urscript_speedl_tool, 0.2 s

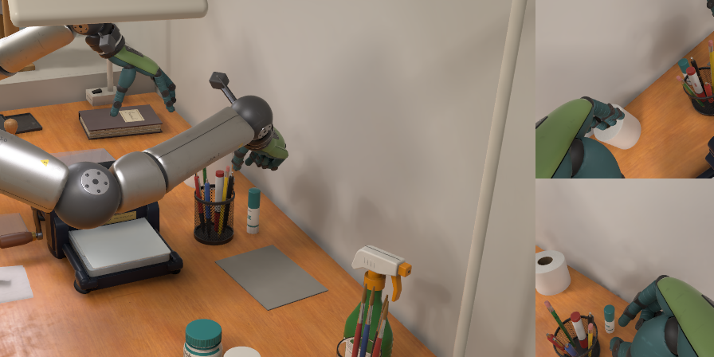R -11 703 1518, -38 84 39, 71 -1 71, 6, tips 15 32 124, 15 62 125, 6 44 74, -10 40 66, -21 39 59. L -224 676 1702, 0 100 0, -93 0 -37, 96, tips 15 12 123, 21 -106 124, 4 -106 125, -13 -107 122, -28 -104 102. Camera 1665, 2 44 90, 100 -5 0

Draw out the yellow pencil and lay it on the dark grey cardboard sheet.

speedl(in_tool([0.010, 0.001, 0.009, 0.00, 0.00, 0.00]), a=5) # right
rq_move(226) # right
set_thumb([0.000, 0.000, 0.000]) # right
set_index([0.000, 0.000, 0.000]) # right
set_middle([0.000, 0.000, 0.000]) # right
set_ring([0.000, 0.000, 0.000]) # right
set_little([0.000, 0.000, 0.000]) # right
speedl(in_tool([0.000, 0.000, 0.000, 0.00, 0.00, 0.00]), a=5) # left
rq_move(0) # left
set_thumb([0.000, 0.000, 0.000]) # left
set_index([0.000, 0.000, 0.000]) # left
set_middle([0.000, 0.000, 0.000]) # left
set_ring([0.000, 0.000, 0.000]) # left
set_little([0.000, 0.000, 0.000]) # left
